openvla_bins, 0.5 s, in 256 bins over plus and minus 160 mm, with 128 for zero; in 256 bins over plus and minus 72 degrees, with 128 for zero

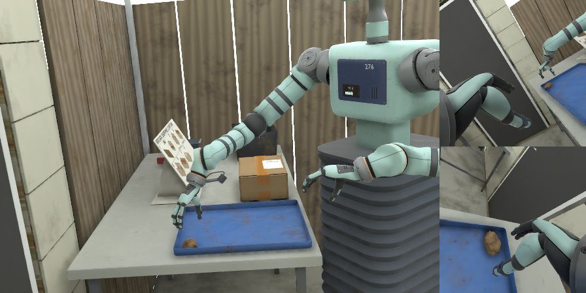R -95 234 1429, 8 96 26, -72 24 -65, 70, tips 13 -2 105, 18 80 106, 3 80 106. L 257 120 1180, -42 76 50, 90 39 17, 66, tips 12 0 105, 18 -78 107, 3 -78 105. Base. Camera 660, -8 -96 -25

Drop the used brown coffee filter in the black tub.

125 132 117 127 126 127 221 128 128 128 128 128 128 128 128 128 128 128 128 128 128 128 210 128 128 128 128 128 128 128 128 128 128 128 128
